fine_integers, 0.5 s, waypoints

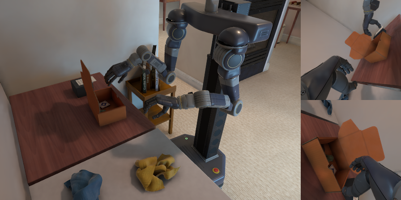R 486 -201 148, 36 -40 -84, 91 34 23, 62, tips 15 8 125, 21 86 126, 4 85 126, -12 86 122, -27 88 109. L 435 154 154, 64 -18 -75, -52 62 -60, 32, tips 15 -24 124, 21 -70 125, 4 -71 125, -12 -71 122, -28 -73 109. Base. Camera 786 837 748, -38 -74 -56, -89 46 0
48579,-20105,14752,15329,20761,-1520,6247,1499,798,12456,2065,8569,12579,352,8521,12577,-1239,8600,12170,-2744,8791,10942,43516,15435,15368,-10051,23016,-6121,3186,1496,-2364,12441,2100,-7039,12542,389,-7061,12507,-1230,-7091,12184,-2755,-7270,10929,0,0,0

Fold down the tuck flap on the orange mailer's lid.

48690,-19589,14306,16391,21522,615,3704,1505,2264,12464,2063,7199,12585,354,7466,12590,-1238,7094,12178,-2733,7362,10872,47557,11913,20224,-11307,23551,-6344,3123,1509,-2336,12445,2099,-7016,12555,391,-7068,12503,-1234,-7153,12189,-2747,-7254,10929,42,-44,-1
